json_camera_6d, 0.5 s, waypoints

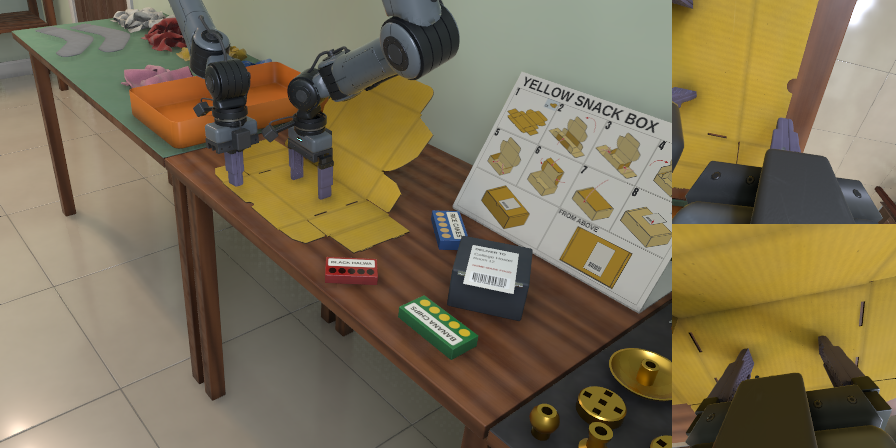R -54 -89 1394, -1 84 54, 59 44 -68, 94. L -207 -94 1350, 1 88 47, -77 30 -56, 0. Base. Camera 666, 4 -85 -52
{"right": {"position": [-0.054, -0.089, 1.394], "rotation": [0.805, -0.313, 0.505, 0.594, 0.437, -0.676], "gripper": 0.094}, "left": {"position": [-0.207, -0.094, 1.350], "rotation": [0.637, 0.356, -0.684, -0.771, 0.302, -0.561], "gripper": 0.000}, "base": [0.000, 0.000, 0.000]}

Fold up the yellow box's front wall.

{"right": {"position": [-0.055, -0.080, 1.399], "rotation": [0.804, -0.316, 0.503, 0.594, 0.437, -0.675], "gripper": 0.094}, "left": {"position": [-0.207, -0.068, 1.326], "rotation": [0.659, 0.411, -0.631, -0.752, 0.319, -0.577], "gripper": 0.000}, "base": [0.000, 0.000, 0.000]}
